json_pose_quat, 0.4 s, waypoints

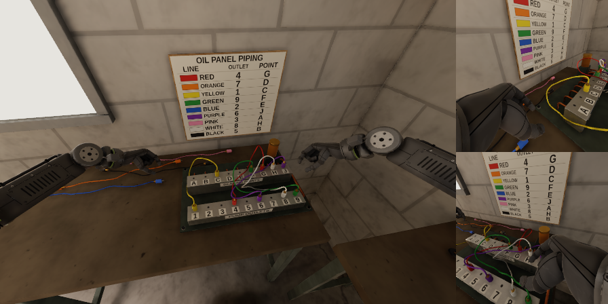R 509 -249 178, -24 61 -75, 96 24 -12, 17, tips 12 19 104, 13 60 105, 6 37 62, -8 34 55, -18 33 50. L 548 266 120, -9 -58 -81, -97 23 -6, 16, tips 13 -19 105, 13 -60 106, 5 -36 62, -8 -34 55, -18 -32 50. Base. Head 0 42. Camera 137 0 570, 74 0 -67, 0 -100 0
{"right": {"position": [0.509, -0.249, 0.178], "rotation": [0.307, -0.593, -0.724, -0.172], "gripper": 0.017, "thumb": [0.012, 0.019, 0.104], "index": [0.013, 0.060, 0.105], "middle": [0.006, 0.037, 0.062], "ring": [-0.008, 0.034, 0.055], "little": [-0.018, 0.033, 0.050]}, "left": {"position": [0.548, 0.266, 0.120], "rotation": [0.225, 0.584, -0.750, 0.214], "gripper": 0.016, "thumb": [0.013, -0.019, 0.105], "index": [0.013, -0.060, 0.106], "middle": [0.005, -0.036, 0.062], "ring": [-0.008, -0.034, 0.055], "little": [-0.018, -0.032, 0.050]}, "base": [0.000, 0.000, 0.000], "head": [0.001, 0.733]}

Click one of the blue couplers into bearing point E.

{"right": {"position": [0.509, -0.249, 0.177], "rotation": [0.300, -0.592, -0.729, -0.170], "little": [-0.017, 0.033, 0.049]}, "left": {"position": [0.568, 0.336, 0.065], "rotation": [0.238, 0.695, -0.623, 0.269], "index": [0.013, -0.060, 0.105], "middle": [0.005, -0.036, 0.061], "ring": [-0.009, -0.034, 0.055]}, "base": [0.000, 0.000, -0.001]}
